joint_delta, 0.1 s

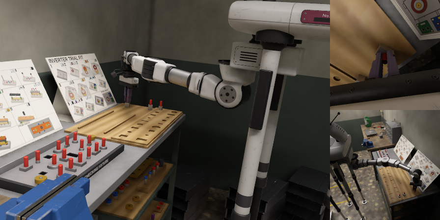R joints 4 95 93 43 84 91 63, 865 -302 911, 0 -1 -100, 94 -35 0, 11. Torso joints 617. Camera -30 1107 1294, 42 -87 -25, -89 -45 9

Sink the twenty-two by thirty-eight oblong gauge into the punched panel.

R499519493500493518500489
